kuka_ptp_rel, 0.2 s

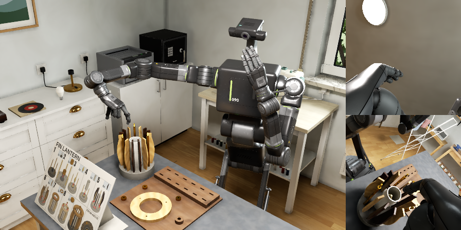R joints 112 75 -111 58 130 -104 -104, 373 -546 1116, 0 0 -100, -2 100 0, 96, tips 15 -12 123, 23 104 125, 7 107 125, -10 40 66, -22 39 59. L joints 28 -2 -17 136 -60 25 -168, 221 38 1453, -58 -62 53, -65 -4 -76, 96, tips 15 12 123, 21 -106 124, 4 -106 125, -13 -107 122, -28 -104 102. Torso joints 381. Base. Camera 1668 295 1885, -83 -35 -44, -39 92 0

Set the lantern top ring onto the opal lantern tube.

R: PTP_REL {A1 0.44, A2 0.76, A3 1.21, A4 5.42, A5 0.57, A6 5.26, A7 9.04}
R: SET_thumb({thumb_x -0.1, thumb_y 3.5, thumb_z 0.6})
R: SET_index({index_x 0.8, index_y -4.9, index_z 0.7})
R: SET_middle({middle_x 0.0, middle_y -3.2, middle_z 0.0})
L: PTP_REL {A1 -0.01, A2 0.01, A3 0.05, A4 0.01, A5 0.03, A6 0.02, A7 0.01}
